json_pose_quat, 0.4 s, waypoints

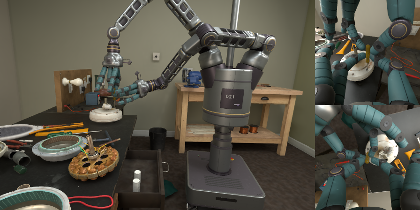R 308 -806 336, -1 0 -100, 100 -3 -1, 23, tips 0 -26 231, 37 158 212, 0 25 235, -37 163 208. L 302 -794 294, 51 -83 -22, -86 -52 -1, 10, tips 0 22 232, 37 -125 232, 0 -17 234, -37 -124 232. Camera 1490 -345 496, -97 -13 -21, -14 99 4
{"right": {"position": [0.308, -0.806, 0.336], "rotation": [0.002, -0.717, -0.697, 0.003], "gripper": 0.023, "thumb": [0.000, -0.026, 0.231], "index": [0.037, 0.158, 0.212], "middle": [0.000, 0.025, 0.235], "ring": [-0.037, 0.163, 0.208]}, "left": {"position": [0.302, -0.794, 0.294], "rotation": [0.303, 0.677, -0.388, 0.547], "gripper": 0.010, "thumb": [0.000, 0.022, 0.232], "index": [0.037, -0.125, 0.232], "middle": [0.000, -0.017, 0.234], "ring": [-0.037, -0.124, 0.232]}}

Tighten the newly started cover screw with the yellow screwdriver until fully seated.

{"right": {"position": [0.307, -0.808, 0.334], "rotation": [0.001, -0.721, -0.693, 0.003], "gripper": 0.014, "thumb": [0.000, -0.023, 0.232], "index": [0.037, 0.164, 0.206], "middle": [0.000, 0.020, 0.235], "ring": [-0.037, 0.164, 0.206]}, "left": {"position": [0.303, -0.793, 0.294], "rotation": [0.303, 0.678, -0.388, 0.546], "gripper": 0.000, "thumb": [0.000, 0.010, 0.227], "middle": [0.000, -0.001, 0.227]}}
